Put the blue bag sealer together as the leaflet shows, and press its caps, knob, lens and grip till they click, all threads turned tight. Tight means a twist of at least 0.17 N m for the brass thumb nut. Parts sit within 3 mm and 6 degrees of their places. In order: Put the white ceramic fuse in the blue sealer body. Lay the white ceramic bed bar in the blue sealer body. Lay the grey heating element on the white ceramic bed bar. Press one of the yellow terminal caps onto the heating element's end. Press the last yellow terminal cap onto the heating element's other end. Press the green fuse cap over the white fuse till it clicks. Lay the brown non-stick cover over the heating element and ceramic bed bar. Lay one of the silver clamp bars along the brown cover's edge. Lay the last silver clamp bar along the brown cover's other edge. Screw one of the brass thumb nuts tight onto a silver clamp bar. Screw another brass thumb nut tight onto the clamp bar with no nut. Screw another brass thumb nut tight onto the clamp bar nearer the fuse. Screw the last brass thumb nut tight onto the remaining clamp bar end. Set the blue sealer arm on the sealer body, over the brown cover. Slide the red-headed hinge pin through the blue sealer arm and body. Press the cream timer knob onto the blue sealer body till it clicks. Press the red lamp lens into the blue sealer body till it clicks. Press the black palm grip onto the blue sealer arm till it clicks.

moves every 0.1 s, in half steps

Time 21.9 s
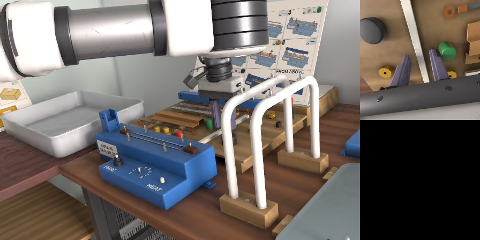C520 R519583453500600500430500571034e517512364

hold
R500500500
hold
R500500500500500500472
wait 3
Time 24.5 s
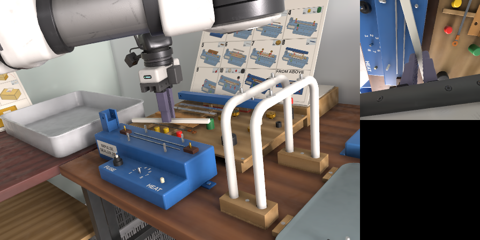C520 R486566435500600500542500591011e518503350

R448516472500556500500e500514498
R468520483498536502500e500508502
R485522492498516502500e500508504
R496512498e500508500
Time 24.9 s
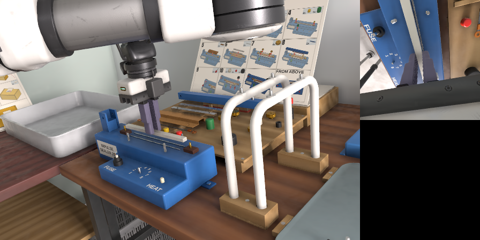C520 R477570430500600499571500571011e518505350

hold
R500500500
hold
hold
hold
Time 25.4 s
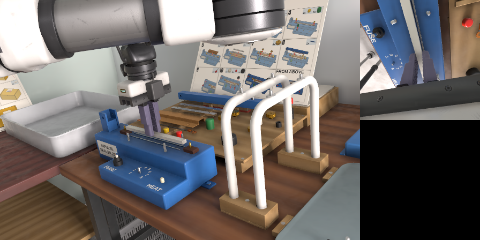C520 R477571430500600500571500571011e518506350

R500506500
R502510500
R502514500
R500512500
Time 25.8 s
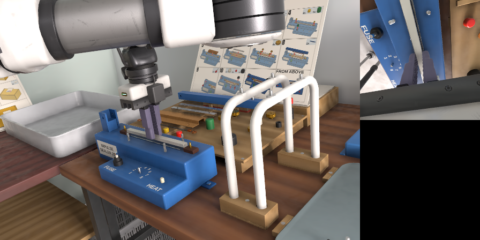C520 R477573430500600499571501571011e518506350

R500510500
R500508500
R500506500
hold
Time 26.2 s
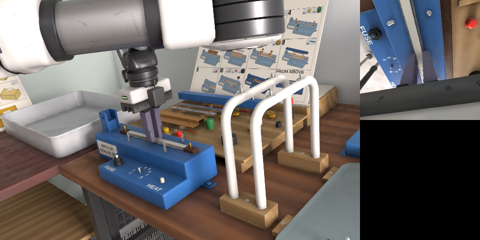C520 R477574430500600499571500571011e518507350

hold
R500500500500502500510
R500500500500502500509
hold
hold
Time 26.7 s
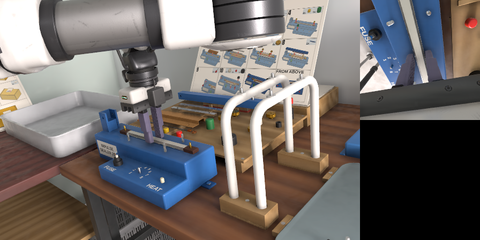C520 R477574430500600499572500570021e518507350

hold
hold
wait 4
R501486506
R502474518500500500494
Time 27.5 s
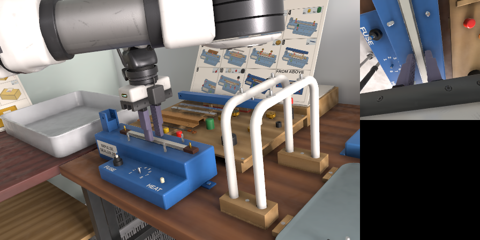C520 R477573430500600499572500570020e518507350

R506472552
R508480588
R512490609
R513496613
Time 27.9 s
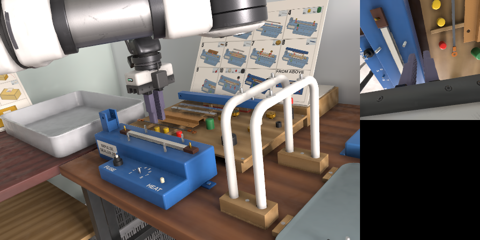C520 R478569446499600499572501570014e517505365

R513498613
R513502611
R511506599
R509510579
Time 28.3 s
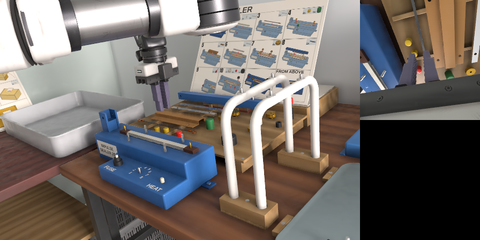C520 R481569470499600499572502570014e512505384

R506516550
R503518524
R503512508
hold
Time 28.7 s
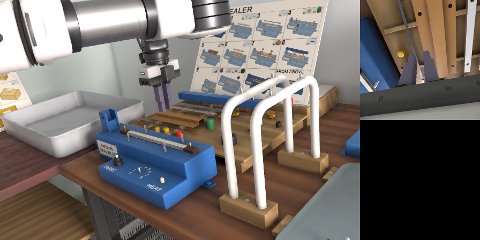C520 R481572475499600499572501570014e509507390

hold
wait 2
R495512494
R491526489
R487540487
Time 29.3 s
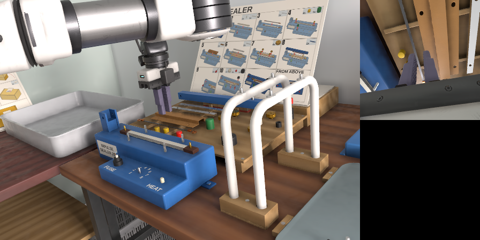C520 R480575474499600499571501570014e510508389

R487544487
R491538491
R498524496
R500512498
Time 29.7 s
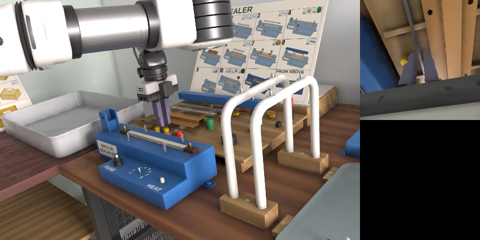C520 R479582473499600499572501570014e510511389

R500504500
hold
hold
R500500500500500500486
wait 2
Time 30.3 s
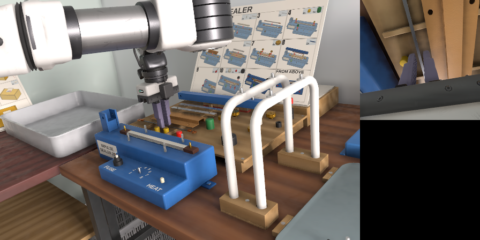C520 R479583473499600499572501570014e510512389

hold
hold
hold
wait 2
R500486500e502502496
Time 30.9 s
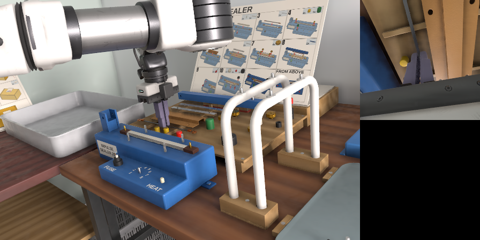C520 R479583472499600499572501570004e510512389

R500468498
R500444484
R498428466
R497434438
